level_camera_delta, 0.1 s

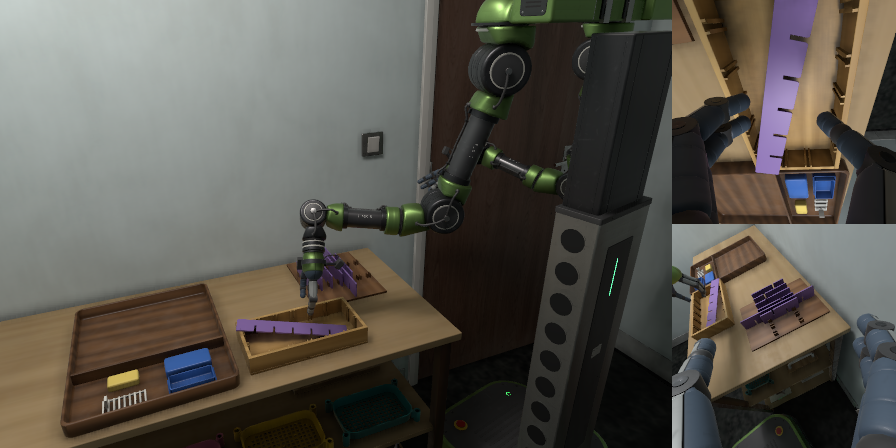R 304 512 1547, -87 48 -13, -4 19 98, 126, tips 0 -75 146, 12 74 147, -12 74 147. L -89 688 1104, -14 99 2, 17 4 -98, 62, tips 0 40 145, 12 -39 147, -12 -39 147. Base. Camera 1592, -1 39 92, 100 2 0

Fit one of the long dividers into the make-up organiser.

R501500500 L489531502498505502499t500500500i500500500m500500500 B500500500
